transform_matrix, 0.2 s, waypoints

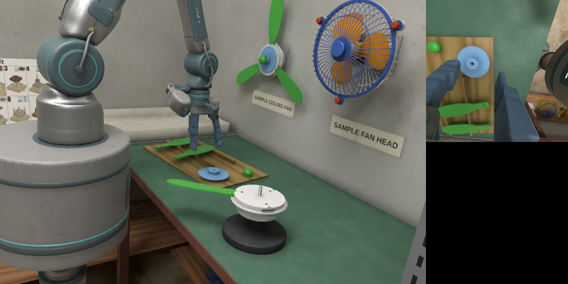R 386 92 122, 1 -3 -100, -100 -5 -1, 68. Camera 35 -916 481, 36 88 -31, 93 -34 10
matrix: 0.049 -0.999 0.012 0.386 -0.998 -0.050 -0.028 0.092 0.028 -0.010 -1.000 0.122; gripper: 0.068

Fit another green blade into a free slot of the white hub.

matrix: -0.128 -0.983 0.131 0.404 -0.990 0.133 0.035 0.137 -0.052 -0.125 -0.991 0.115
